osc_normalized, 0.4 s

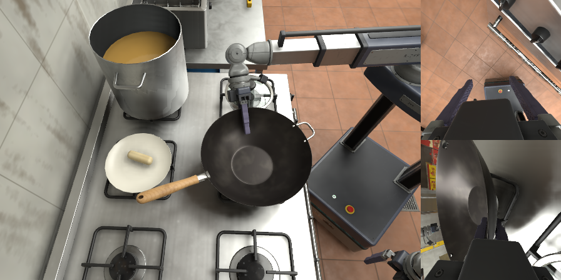R 620 -428 84, 37 62 -69, -33 -60 -73, 16. L 647 118 15, 0 0 -100, 0 -100 0, 80. Camera 1019 -154 826, -34 -38 -86, -73 68 -1

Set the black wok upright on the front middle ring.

[0.000, 0.003, 0.007, 0.018, -0.001, -0.003, 1.00, 0.000, 0.000, 0.000, 0.000, 0.000, 0.000, -1.00]
